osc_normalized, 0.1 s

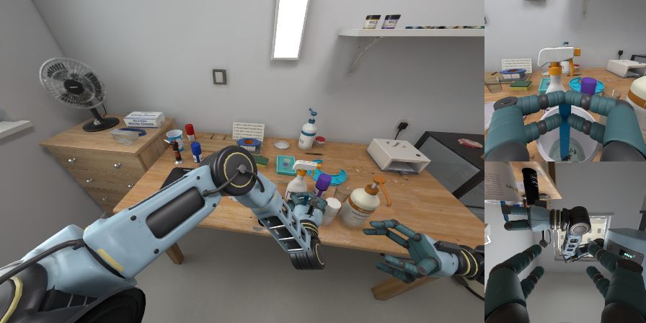R 423 -204 217, -17 98 0, -98 -17 0, 66, tips 19 -41 131, 19 41 131, -19 41 131, -19 -42 131. L 571 -36 156, 99 8 -9, 8 -100 0, 0, tips 19 5 107, 19 -6 106, -19 -12 109, -19 11 109. Base. Head 23 39. Camera 133 31 618, 71 30 -63, 39 -92 0

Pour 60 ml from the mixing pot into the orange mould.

[0.000, 0.000, 0.000, 0.000, 0.000, 0.000, -0.19, 0.000, 0.000, 0.000, 0.000, 0.000, 0.000, 0.000, 0.000, 0.000, 0.000, 0.000, 0.000, -0.048, -0.015, 0.001, 0.000, 0.000, 0.000, 1.00, 0.000, 0.000, 0.000, 0.000, 0.000, 0.000, 0.000, 0.000, 0.000, 0.000, 0.000, 0.000, 0.000, 0.000, 0.000, 0.000, 0.000]
